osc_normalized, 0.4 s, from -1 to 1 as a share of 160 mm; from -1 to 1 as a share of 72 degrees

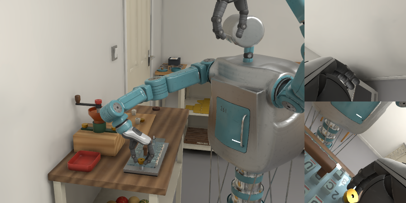R 529 -46 907, -1 2 -100, -79 61 2, 23, tips 15 25 125, 24 62 126, 6 63 126. L 451 300 1406, 0 0 -100, -100 0 0, 45, tips 15 -17 124, 21 -77 125, 4 -77 125. Base. Camera 985 899 1471, -45 -84 -30, -89 47 1

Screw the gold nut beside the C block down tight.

[-0.002, -0.009, -0.001, -0.004, 0.001, -0.435, 0.91, 0.012, 0.141, -0.037, -0.010, -0.055, -0.022, 0.000, -0.057, -0.027, 0.000, 0.000, 0.000, 0.000, 0.000, 0.000, 0.07, 0.000, 0.000, 0.000, 0.000, 0.000, 0.000, 0.000, 0.000, 0.000, 0.000, 0.000, 0.000]
